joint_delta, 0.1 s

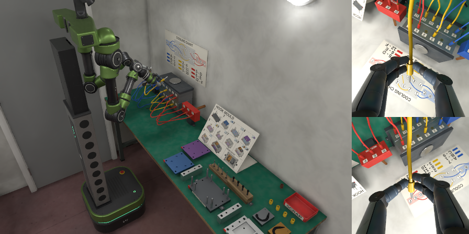R joints -31 -9 143 -42 -103 -49, 477 -95 1218, 81 25 -53, 0 90 44, 8, tips 0 -12 145, 12 11 147, -12 14 147. L joints -31 -9 143 -42 -103 -49, 477 99 1218, 81 -26 -52, 0 90 -44, 8, tips 0 13 144, 12 -11 146, -12 -13 147. Torso joints 792. Base. Camera -381 -1663 2150, 43 69 -57, 85 -53 -1

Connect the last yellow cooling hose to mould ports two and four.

R503499501502501499492t500521489i500483492m500481492 L498501499498499500492t500479490i500515493m500520491 B495524499
